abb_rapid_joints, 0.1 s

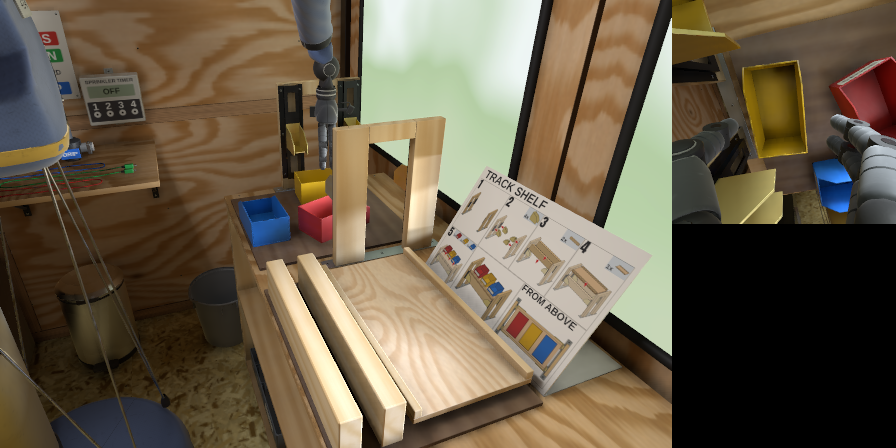R joints 96 -3 -128 68 -56 19 -80, 859 128 157, -2 0 -100, -43 -90 1, 121, tips 0 -73 177, 15 71 178, -15 71 179. Torso joints 868. Base. Camera 173 -1077 661, 45 75 -48, 86 -51 0
MoveAbsJ [95.9,-3.1,-127.6,68.3,-56.3,19.3,-79.5], vmax, fine, tool0;
g_MoveTo 121.0;
Set_thumb [0.0,-72.6,176.8];
Set_index [15.2,70.9,178.2];
Set_middle [-15.2,70.9,178.6];
Set_torso [867.8];
Set_base [0.0,0.0,0.0];

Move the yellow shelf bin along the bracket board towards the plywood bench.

MoveAbsJ [95.2,-4.0,-127.3,67.7,-56.1,18.3,-88.0], vmax, fine, tool0;
g_MoveTo 121.5;
Set_thumb [0.0,-72.8,176.8];
Set_index [15.2,71.2,178.2];
Set_middle [-15.2,71.3,178.5];
Set_torso [870.5];
